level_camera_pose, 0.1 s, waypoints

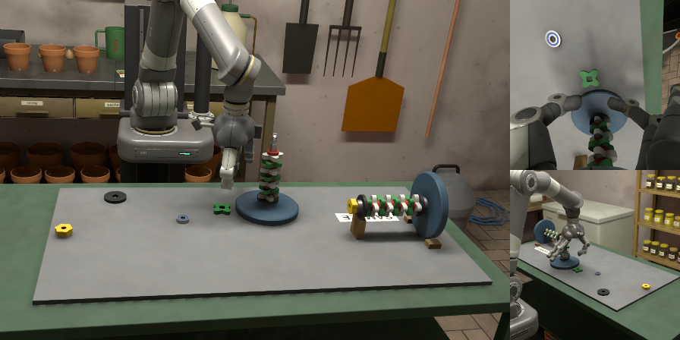R -4 620 1289, 0 100 0, 13 0 99, 40, tips 0 -33 158, 30 124 157, 0 31 161, -30 122 159. Base. Camera 713, 4 41 91, 100 -9 0
R499655572500600500513500599040t500500500i500500500m500500500r500500500 B500500500

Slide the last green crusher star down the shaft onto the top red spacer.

R496662569500600500497500600041r500502498
